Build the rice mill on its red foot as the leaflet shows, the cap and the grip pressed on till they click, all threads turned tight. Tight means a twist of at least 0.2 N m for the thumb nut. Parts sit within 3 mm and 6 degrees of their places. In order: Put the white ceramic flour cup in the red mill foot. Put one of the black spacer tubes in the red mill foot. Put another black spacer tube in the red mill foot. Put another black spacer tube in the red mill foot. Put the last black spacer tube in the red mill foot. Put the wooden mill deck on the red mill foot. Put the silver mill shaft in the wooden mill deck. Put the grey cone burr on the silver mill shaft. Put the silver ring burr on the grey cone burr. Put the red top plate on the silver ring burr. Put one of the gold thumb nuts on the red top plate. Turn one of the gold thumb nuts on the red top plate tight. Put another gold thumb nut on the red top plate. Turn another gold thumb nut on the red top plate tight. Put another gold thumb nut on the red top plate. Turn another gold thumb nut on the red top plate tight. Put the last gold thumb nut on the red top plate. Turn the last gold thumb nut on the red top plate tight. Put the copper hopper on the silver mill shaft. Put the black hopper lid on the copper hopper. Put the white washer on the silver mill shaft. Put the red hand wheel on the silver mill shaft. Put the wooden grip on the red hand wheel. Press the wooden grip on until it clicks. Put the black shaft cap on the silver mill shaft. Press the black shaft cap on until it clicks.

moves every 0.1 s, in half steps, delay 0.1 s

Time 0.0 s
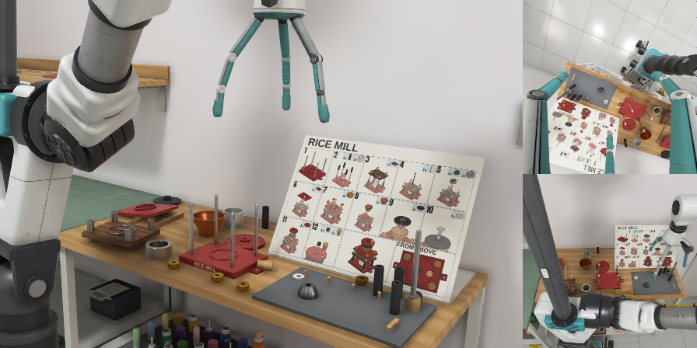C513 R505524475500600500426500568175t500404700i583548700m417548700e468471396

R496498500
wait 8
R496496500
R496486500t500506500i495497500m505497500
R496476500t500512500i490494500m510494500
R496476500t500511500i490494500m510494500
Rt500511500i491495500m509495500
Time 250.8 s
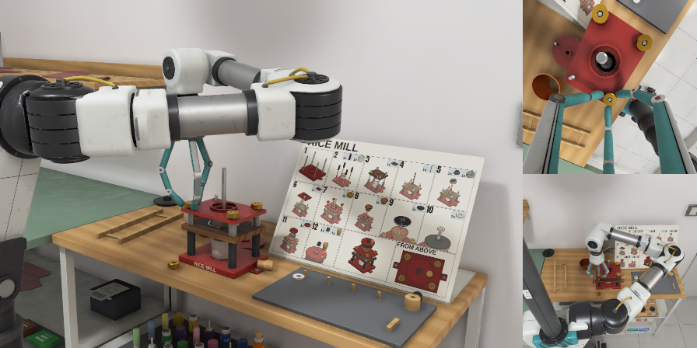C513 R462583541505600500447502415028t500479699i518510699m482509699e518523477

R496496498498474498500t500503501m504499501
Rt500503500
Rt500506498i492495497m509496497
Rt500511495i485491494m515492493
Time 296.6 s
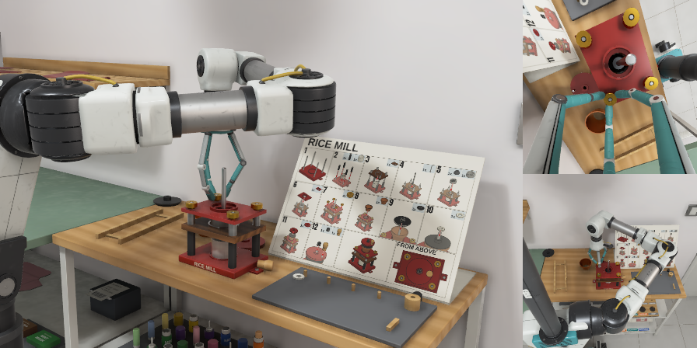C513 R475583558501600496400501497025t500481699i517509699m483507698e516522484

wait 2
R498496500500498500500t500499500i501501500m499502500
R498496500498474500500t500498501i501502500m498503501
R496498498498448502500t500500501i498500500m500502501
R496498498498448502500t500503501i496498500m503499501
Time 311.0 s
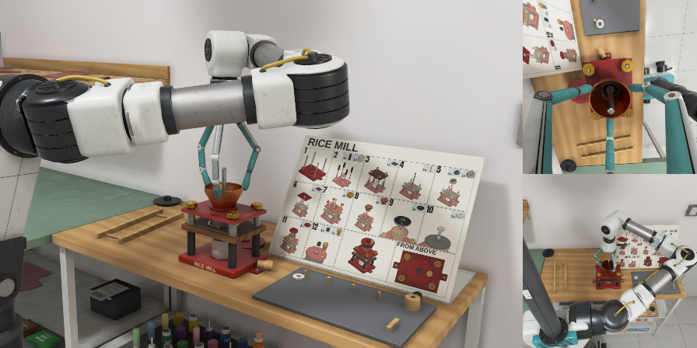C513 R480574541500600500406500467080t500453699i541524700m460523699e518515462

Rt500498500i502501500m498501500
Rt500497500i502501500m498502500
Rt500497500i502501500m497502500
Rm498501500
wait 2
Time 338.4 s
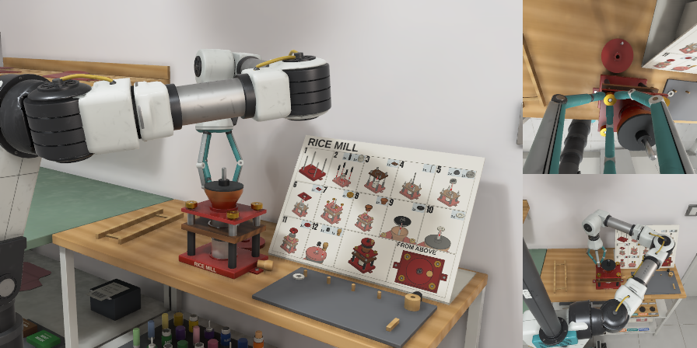C513 R475583558504599488551488415019t500484698i514508698m487507699e514515489

Rt500521492i471484487m528484487
Ri470484486m529484486
Rt500522492m529483486
Ri469483485m530483485
R498496498500510498500t500523491m531482484
R498496498500520498500i468482484
R496496498502530496500e502492496
R496496498502536496500
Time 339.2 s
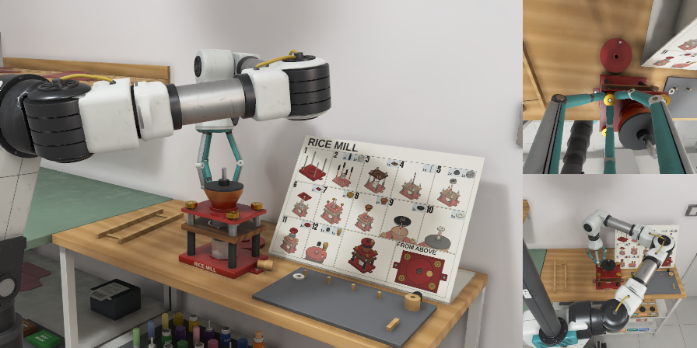C513 R475583558504599488544488411018t500484698i514507698m487508699e514515488

R496496498502538496500t500521492i469486486m529482485
R496496498502538496500t500515496i476492491m520485491
R496496498502536496500i475493491
R494496496502536496500t500517494i471492488m522481488
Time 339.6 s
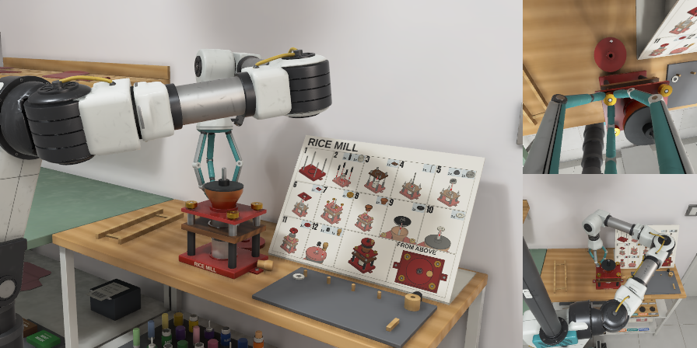C513 R475583558503599489524488404019t500484698i516505698m489510699e514514488

R494496498502536494500t500520492i467491486m525478486
R494496498500538494500t500523491i463491484m527476484
R494496498500538494500i462493484m525474485
R494496496500538496500t500522492i461494484m524473485
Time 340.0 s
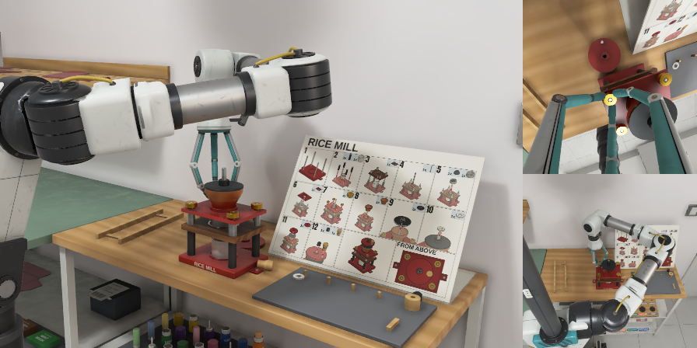C513 R475583558504599488504488401018t500485697i517502698m491511698e514514488

R494496496502528498500i460496484m523471485
R494496496500518498500i459498484m522470485
Ri459500484m521468485
hold
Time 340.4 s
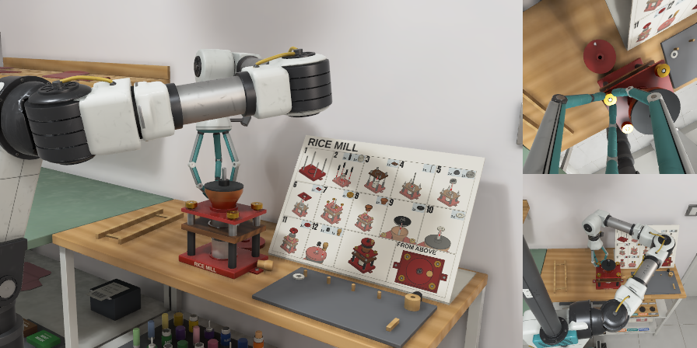C513 R475583558504599489492489401018t500485698i517501698m492512698e514514488

R494496496500502500500t501522492i458502484m521466484
hold
R496496498500500500500t501522492i457504484m520465484
Rt501522492i457505483m519464483
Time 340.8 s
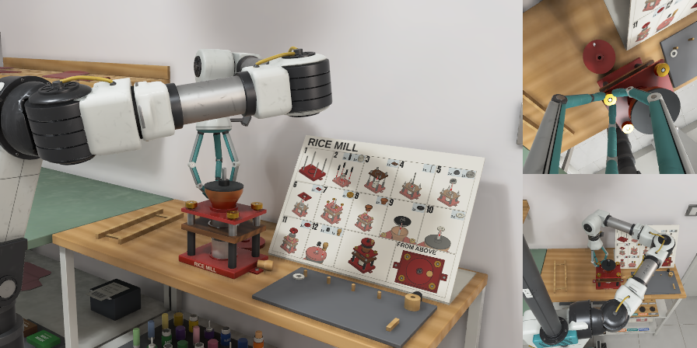C513 R475583558504599489492489401018t500485698i516502698m491511698e514514488

hold
Rt501521492m519463483
Rt501521492i458504484m519462483
R494496498500498500500t501522492
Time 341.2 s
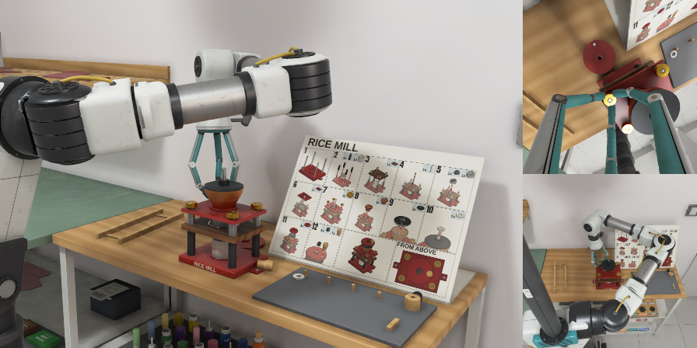C513 R475583558504599489492489401018t500484698i516503698m489510698e514514488

R492496498500488500500t501522492
R492496496498478502500t501522492
R492496496498470504500t501522492
R492496498498466504500t501516495i470502490m517475489
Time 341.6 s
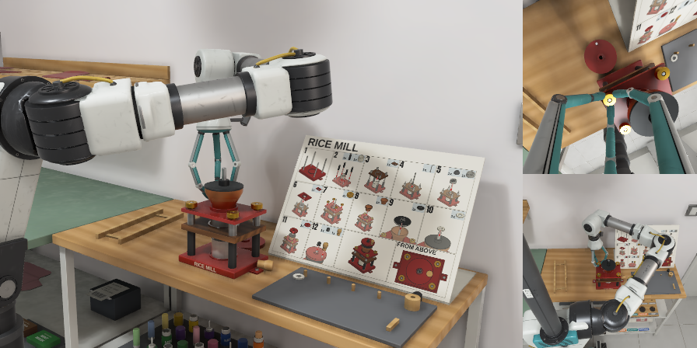C513 R475583558504599489502488401018t500484698i515504698m486507699e514514488

R492496498498464504500t500505499i491500498m506494498
R492496498498464504500t500499500i501499500m502503500
R494496498498466504500t500499500i502499500m501503500
R496492498498472504500t500499499i501500499m500503499
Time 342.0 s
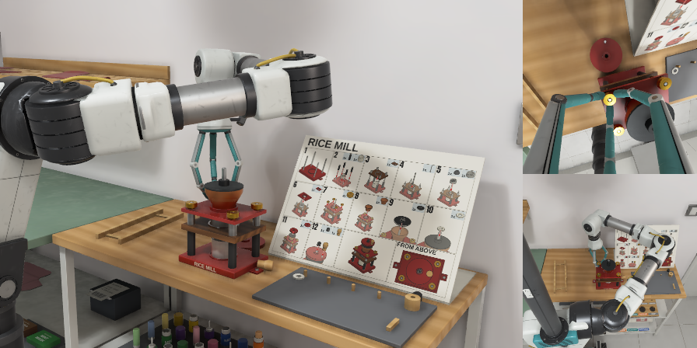C513 R474583558504599488521488403023t500482698i518505699m487510699e514515489

R498472500500482502500
R498446498t500498500i501500500m498501500
R504412494t500495501i504504501m494502501
R513392483500502500500i504506501m494502501e497458478
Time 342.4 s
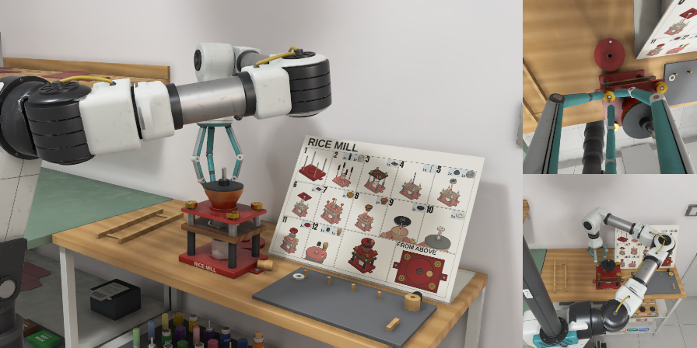C513 R475576557504599489529488405028t500478698i519506699m484511699e514512488

R534390466502508500500t500497501m495501501e501446444
R555404445504516500500i501503500e506452416
R574432426506520500500m498500500e513476389
R582466420506522500500i500501500e516506383
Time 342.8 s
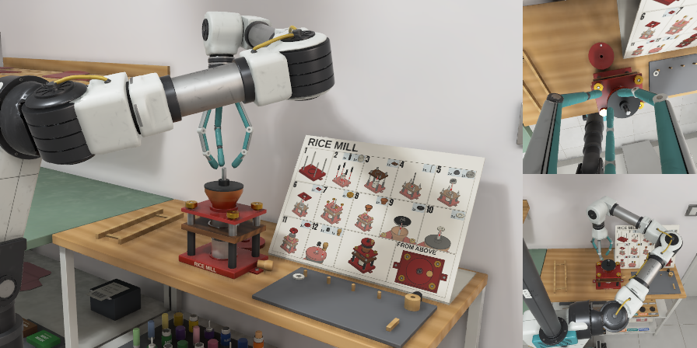C513 R482560551503600491523490403036t500475699i522512699m479512700e515505477

R582512420506522500500e516532383
R578552426504520500500
R573580430504520500500
R569592433504518500500
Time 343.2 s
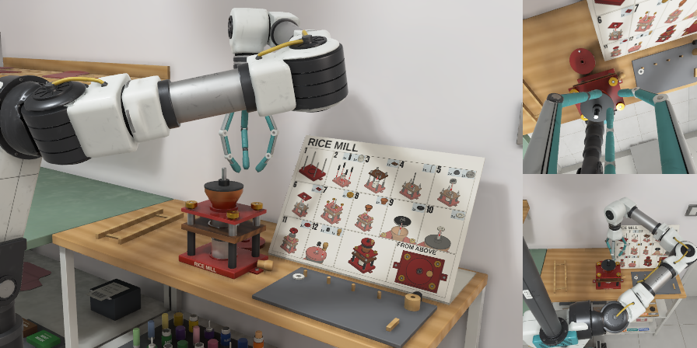C513 R496566539502600493511493401037t500475699i522512699m478513699e517511459

R567596435506518500500
R565596435506518500500
R565596435506518500500
R565598437504518500500
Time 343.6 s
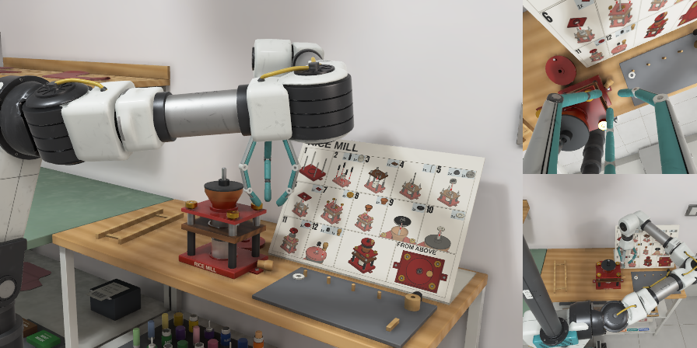C513 R507582528501600497501497400037t500475699i522512699m478513699e517520443

R565598437504518500500
R561592441504516500500
R550576449504514500500
R536554462504510500500
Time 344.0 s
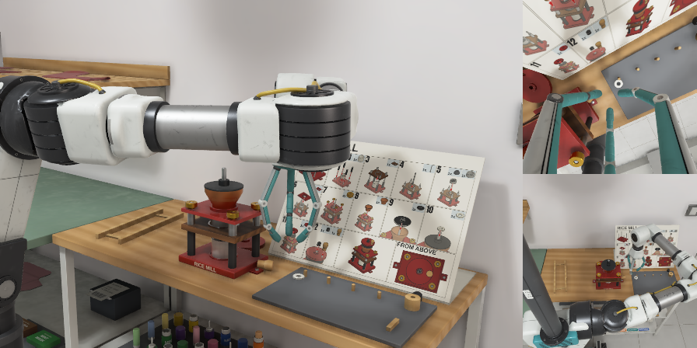C513 R518597519500600499492499400037t500475699i522512699m478513699e514526431

R519530477
R507512490
hold
hold
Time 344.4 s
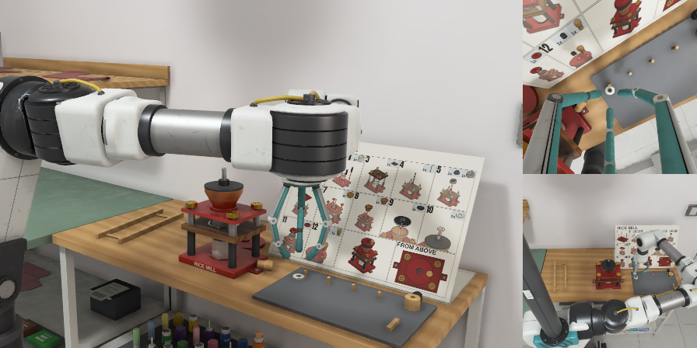C513 R520601516500600500489500401037t500475699i522512699m478513699e513528428

R498498500
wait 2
R498520500
R498544500
R498560500
R498560500
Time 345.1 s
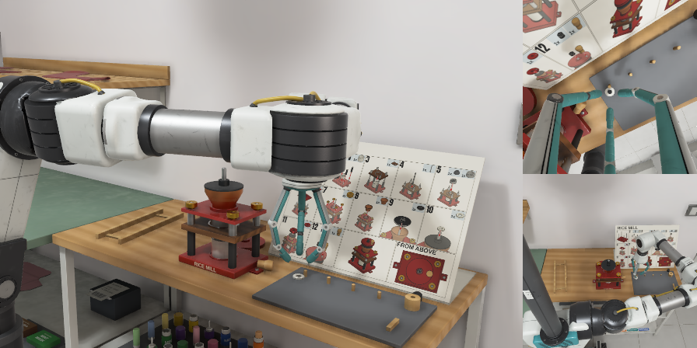C513 R521605516500600500489500401037t500475699i522512699m478513699e513528428

R498542500
hold
hold
Rt500502500i498499500m502499500
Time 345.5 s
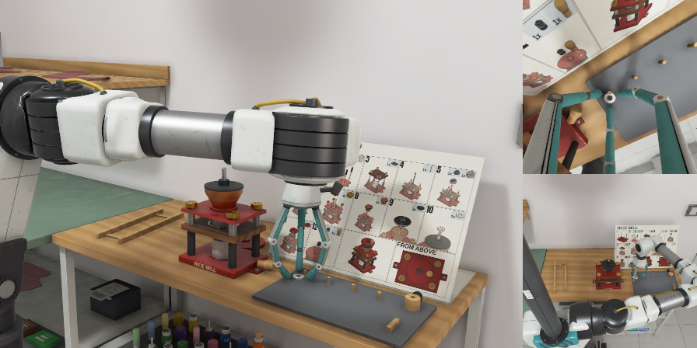C513 R521612516500600500489500401037t500475699i522512699m478513699e513529429

R496498498t500504500i496498500m504497500
hold
Rt500504500i496498500m504498500
Rt500504500i496498500m504498500
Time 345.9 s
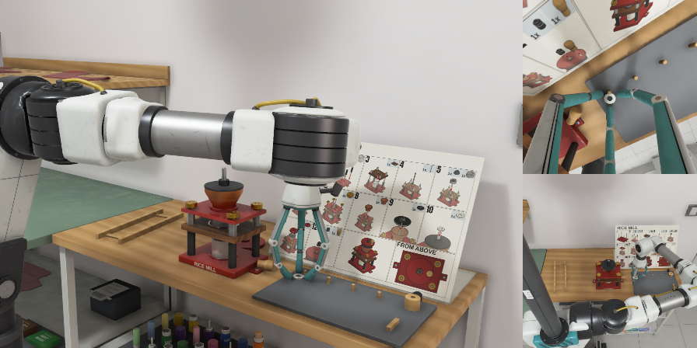C513 R521613516500600500489500401029t500479699i518510699m482510699e513529428

Rt500504500i496498500m504498500
Rt500504500i496498500m504498500
Rt500504500i496498500m504498500
Rt500499500i501500500m504498500
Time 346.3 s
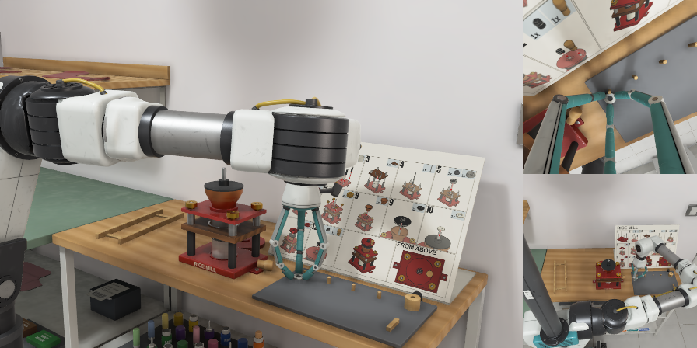C513 R521613516500600500489500401018t500485699i514508699m487508700e513529428

Rm501500500
Rt500504499i494497498m505497498
Rt500508498i489495497m509495496
Rt500505499i493496498m506497498
Rt500503499i495497498m505497498
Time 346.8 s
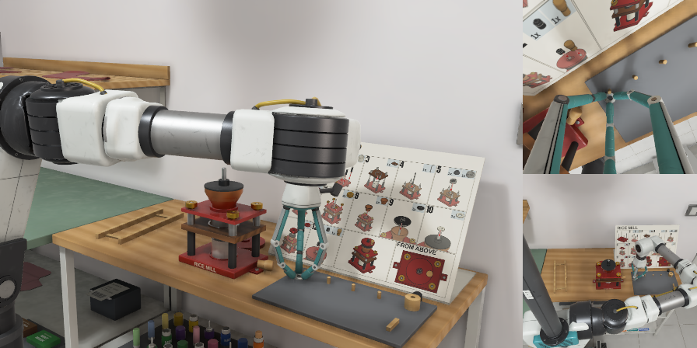C513 R521612516500600500489500401011t500488698i510506698m490506698e513529428

Rt500504499i494496498m506496498
Rt500505498i492495497m507496497
Rt500506498i491494497m509495497
Rt500508498i489494496m510494496
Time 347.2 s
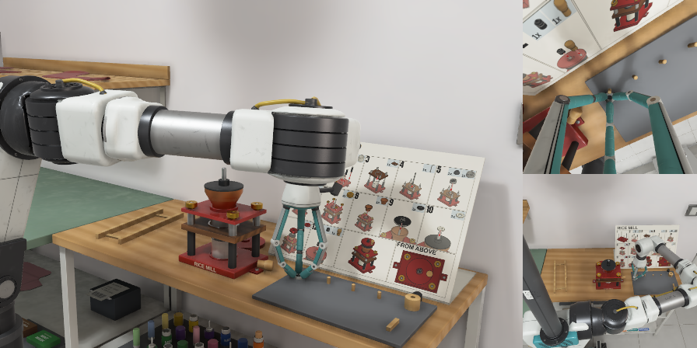C513 R521612516500600500489500401011t500488698i510506698m490505698e513529428

Rm511494496
R498488500i489493496
R496464500
R486432507
R469402518
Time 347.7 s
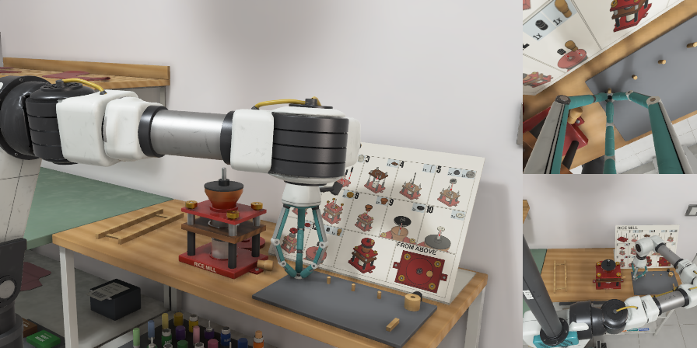C513 R521610516500600500489500401010t500488699i510506699m490505698e513529428

R449388529
R432386537
R422388544
R416390546
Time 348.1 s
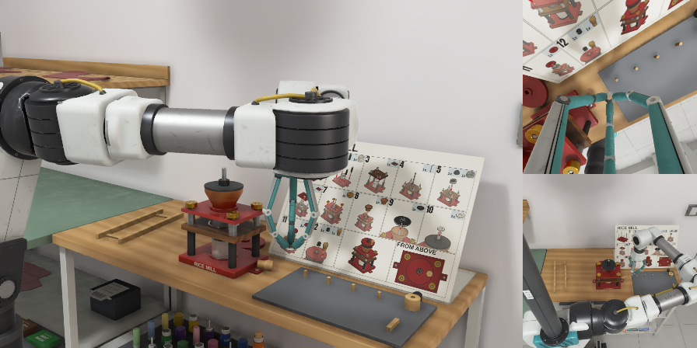C513 R513593521500600500489500401010t500488699i510506699m490505698e515526434

R416390548
R416390548e511450566
R416392546e507442570
R414392546
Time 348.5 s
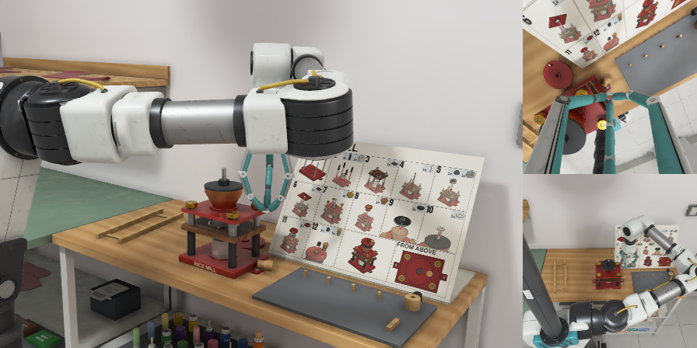C513 R500576529500600500489500401010t500488699i510506699m490505698e517518445

R412396548
R410400551
R418426546
R438468533
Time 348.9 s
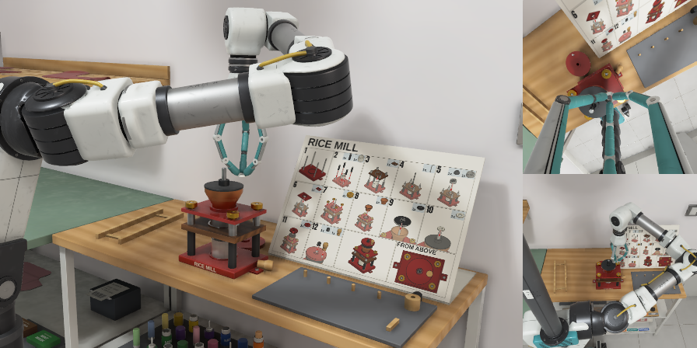C513 R487559537500600500489500401010t500488699i510506699m490505698e517509459

R461500520
R480510509
R490506502
hold
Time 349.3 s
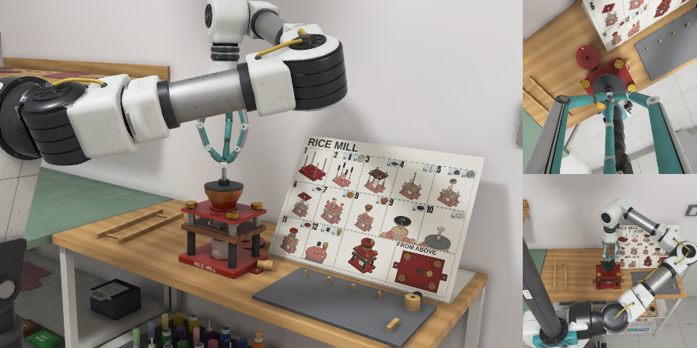C513 R480558540500600500489500401010t500488699i510506699m490505698e517508463

hold
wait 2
R496502498
R496506498
R496510500
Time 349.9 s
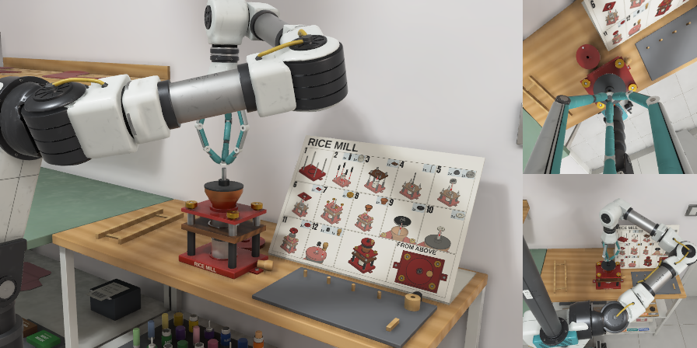C513 R480558540500600500489500401010t500488699i510506699m490505698e517508463

R496512500
R496512500
R496512500
R496510500
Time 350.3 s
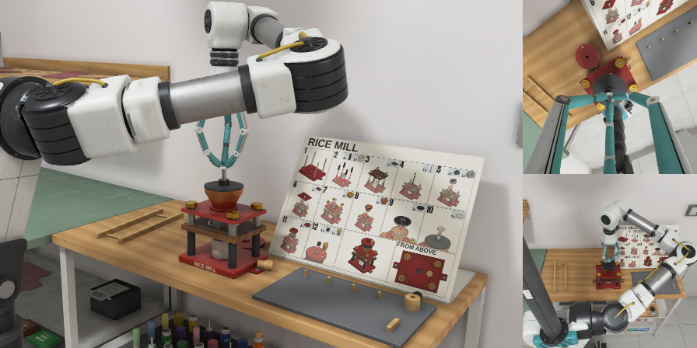C513 R480561540500600500489500401010t500488699i510506699m490505698e517509463

R496510500
R498512500
R498512498
R496512498
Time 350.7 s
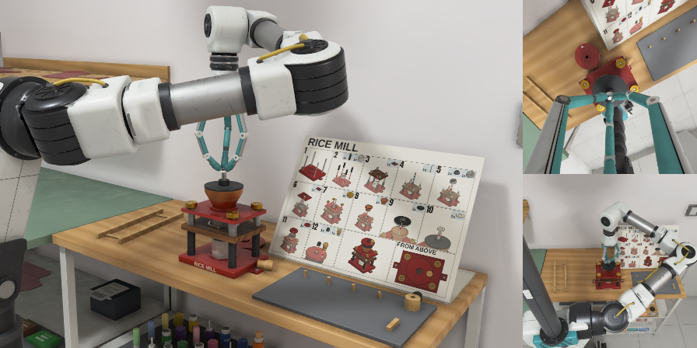C513 R480563540500600500489500401010t500488699i510506699m490505698e517510463

R496512498
R496512500
R496512500
R498510500
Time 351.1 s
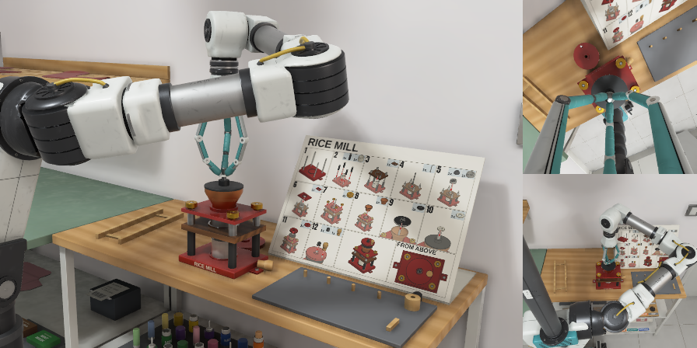C513 R480565540500600500489500401010t500488699i510506699m490505698e517511463

R498508500
hold
R496502500
hold
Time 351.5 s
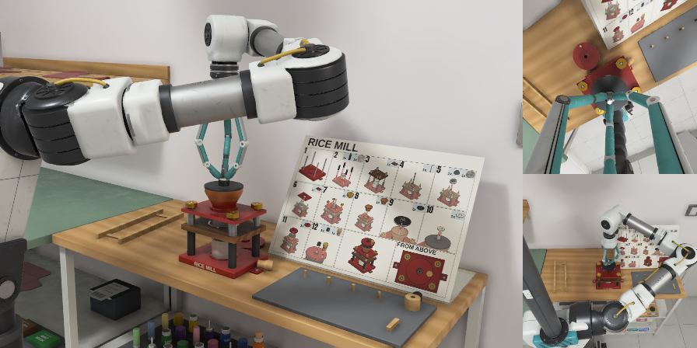C513 R480567540500600500489500401010t500488699i510506699m490505698e517511463

hold
Rt500506497i490494496m509495496
Rt500500499i498498498m502499498
Rt500493501i506503501m494504501
Rt500491501i509505501m491506501
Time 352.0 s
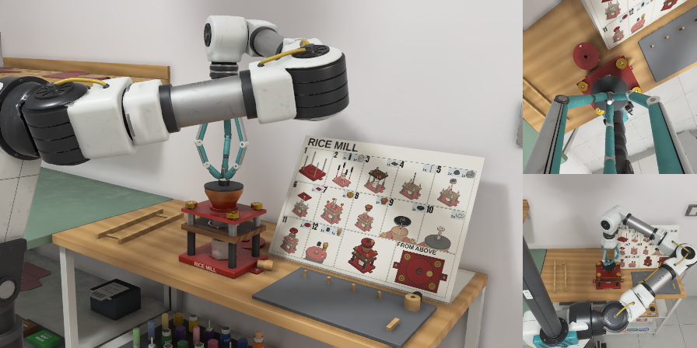C513 R480567540500600500489500401012t500486698i511506698m490506698e517512463

Rt500490502i510506502m491505502
Rt500496501i504503501
hold
Rt500501500i499500500
R498486498t500495500i504502500m495503500
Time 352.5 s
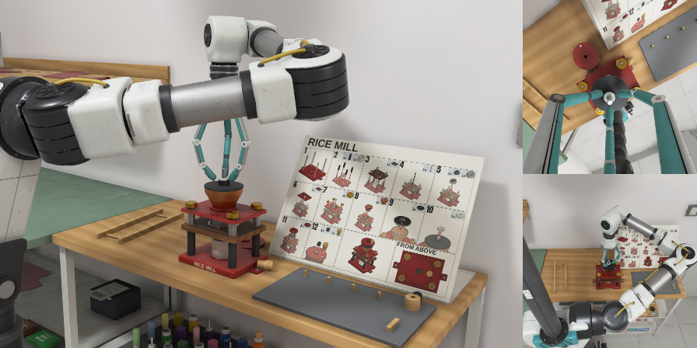C513 R480567540500600500489500401032t500478700i519511700m481511700e517512463

R498464500t500489500i509505500m490506500e498486494
R500448508500502500500t500485500i513508500m487508500e496478502
R505446522500508500500t500484500i515508500m486508500
R510464536500512500500t500484500i515508500m485508500
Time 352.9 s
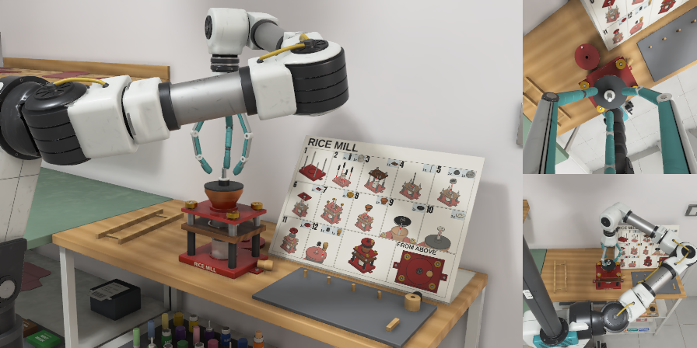C513 R480561541500600500488500401064t500461700i533519700m467519700e517508464

R514492545500516498500t500484500i515508500m485509500
R516516549500516498500t500484500i515509500m485509500
R516532549500518498500t500489500m490506500
R516536547502516500500
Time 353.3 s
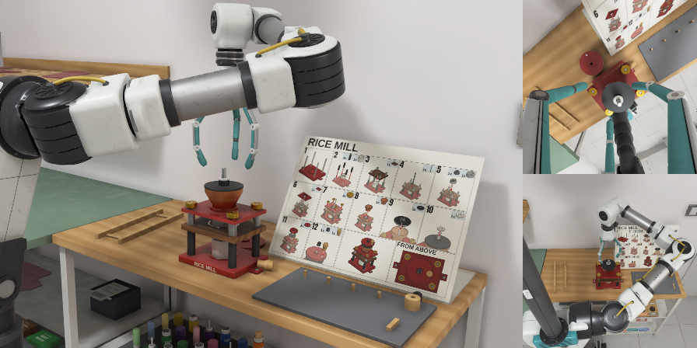C513 R483562549500600499479499402107t500440700i552530700m448530700e516508470

R516540547502516500500
R516540547502516500500
R514542545500516500500
R514544547500516498500
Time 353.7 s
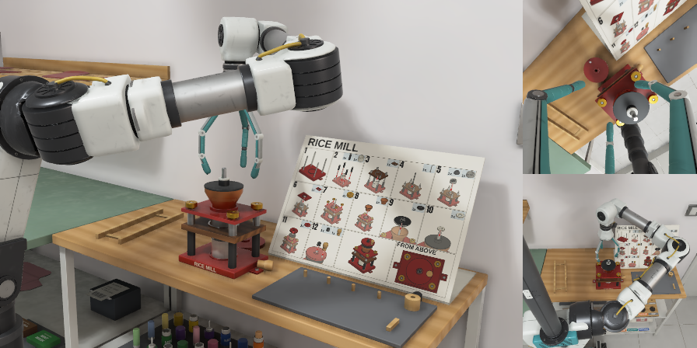C513 R486568557500600500470500404109t500439700i553531700m447531700e516510475

R514544545500516498500
R514542545502516498500e497510528
R516540547502516500500e497510526
R514542543502514500500
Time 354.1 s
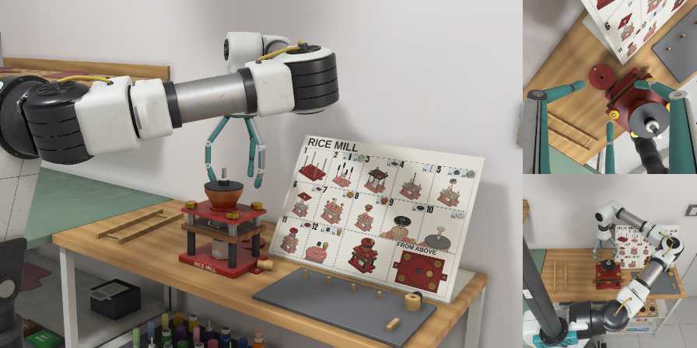C513 R489576564500600500462500407109t500439700i553531700m447531700e516511481

R512546539500514500500
R509552530
R503556516
R500560506
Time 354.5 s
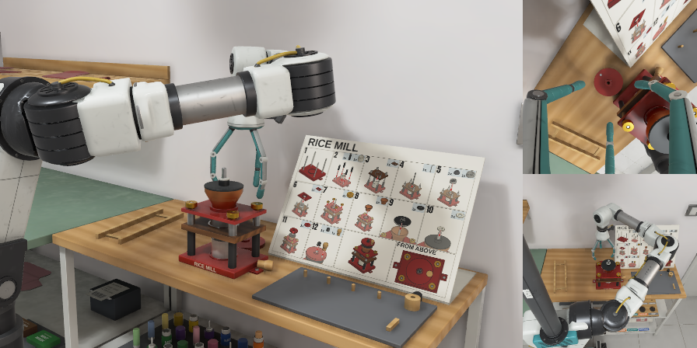C513 R491584570500600499457499410109t500439700i553531700m447531700e515514485

R498564500502502500500
R498564500
R498566498
R496562498
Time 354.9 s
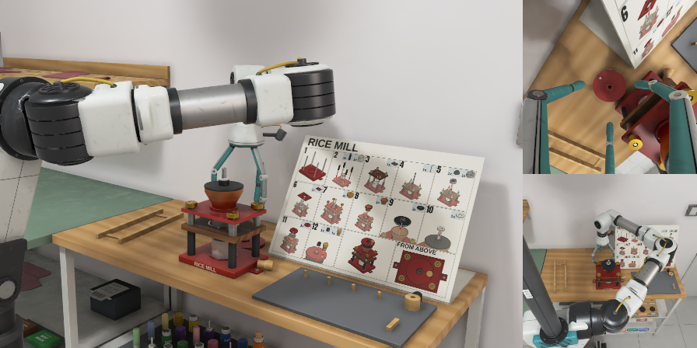C513 R491595570500600500456500410109t500439700i553531700m447531700e516519485

R496556498
R496542500
R498524500
R498510500
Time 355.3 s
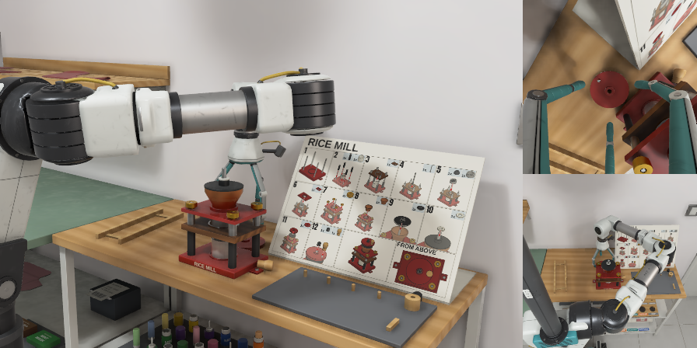C513 R491603570500600500456500410109t500439700i553531700m447531700e516522485

hold
hold
hold
R498522500e500504500
R498544500
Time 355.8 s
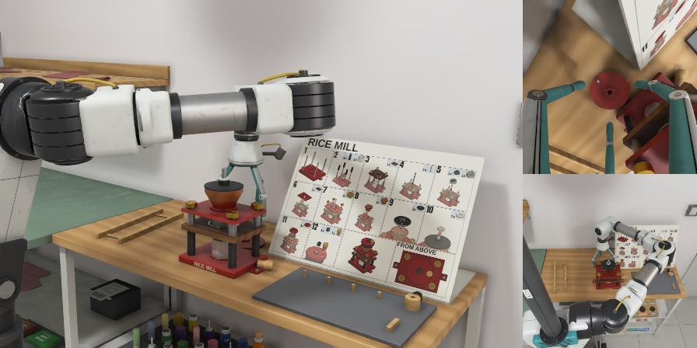C513 R491603570500600500456500410109t500439700i553531700m447531700e516523485

R498562498
R498562500
R498542498
R498522500
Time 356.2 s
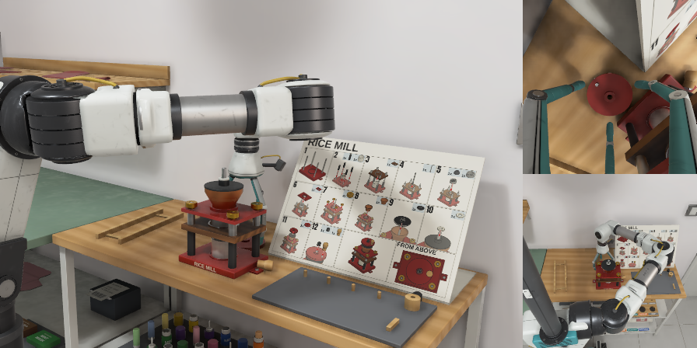C513 R492613570500600500456500410109t500439700i553531700m447531700e516526486

hold
Rt500501500i499499500m502499500
Rt500504500i497498500m504498500
hold
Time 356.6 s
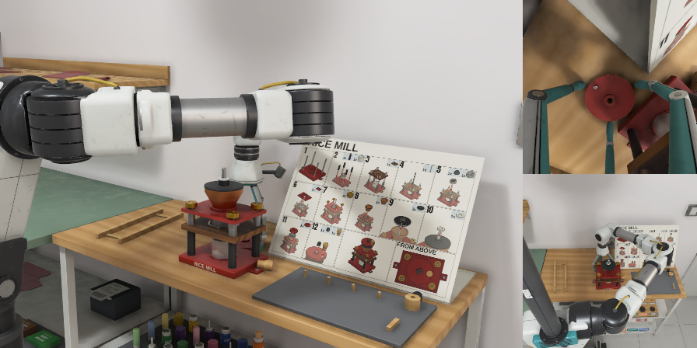C513 R492615570500600500456500410108t500439700i553530700m448530700e516526486

Rt500504500i496498500m504498500
Rt500504500i496498500m504498500
Rt500504500i496498500m504498500
Rt500504500i496498500m504497500
